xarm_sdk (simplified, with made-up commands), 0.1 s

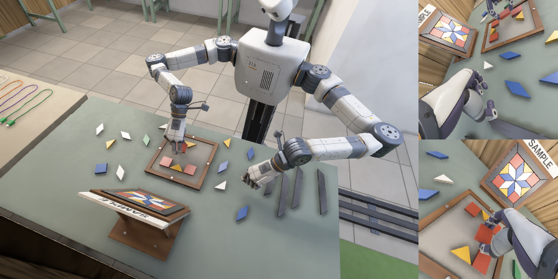R 570 -141 60, 1 0 -100, 94 34 1, 40, tips 15 19 124, 24 73 125, 6 73 125, -10 42 56, -22 41 51. L 539 194 44, -2 3 -100, -67 74 4, 17, tips 17 -23 106, 17 -67 107, 6 -43 74, -10 -40 66, -21 -39 59. Base. Camera 972 234 786, -54 -31 -78, -53 85 3
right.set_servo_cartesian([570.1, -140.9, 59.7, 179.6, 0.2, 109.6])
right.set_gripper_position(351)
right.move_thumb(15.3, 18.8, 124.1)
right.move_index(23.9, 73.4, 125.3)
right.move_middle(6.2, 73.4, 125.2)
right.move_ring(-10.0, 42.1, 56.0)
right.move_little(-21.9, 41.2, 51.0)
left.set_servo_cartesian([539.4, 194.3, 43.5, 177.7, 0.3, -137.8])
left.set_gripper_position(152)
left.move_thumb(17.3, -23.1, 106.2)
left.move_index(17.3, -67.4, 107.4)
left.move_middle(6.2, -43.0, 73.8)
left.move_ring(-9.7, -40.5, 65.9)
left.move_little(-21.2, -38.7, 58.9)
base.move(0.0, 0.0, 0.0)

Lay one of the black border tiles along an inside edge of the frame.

right.set_servo_cartesian([538.0, -106.9, 55.7, 180.0, -0.1, 105.6])
right.set_gripper_position(223)
right.move_thumb(16.2, 29.7, 122.3)
right.move_index(22.7, 67.6, 124.3)
right.move_middle(6.1, 67.8, 123.9)
right.move_ring(-10.5, 41.6, 56.6)
right.move_little(-21.1, 40.4, 51.6)
left.set_servo_cartesian([519.7, 258.5, 38.5, 177.4, 0.0, -153.8])
left.set_gripper_position(128)
left.move_thumb(16.3, -26.1, 105.2)
left.move_index(17.3, -64.4, 106.4)
left.move_middle(6.2, -44.0, 72.8)
left.move_ring(-9.7, -40.5, 64.9)
left.move_little(-21.2, -39.7, 57.9)
